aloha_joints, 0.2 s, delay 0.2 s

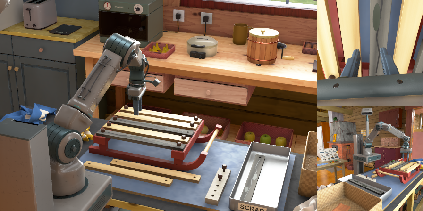R joints 18 48 28 80 -25 58 -82, 664 -15 176, 1 0 -100, -99 -12 -1, 36. Torso joints 594. Base. Camera -1158 -787 1117, 85 32 -42, 35 -94 1
[0.322, 0.832, 0.489, 1.401, -0.429, 1.004, -1.429, 0.33, 0.594, 0.000, 0.000, 0.000]

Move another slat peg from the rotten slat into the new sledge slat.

[0.172, 0.810, 0.468, 1.450, -0.402, 0.978, -1.201, 0.33, 0.594, 0.000, 0.000, 0.000]
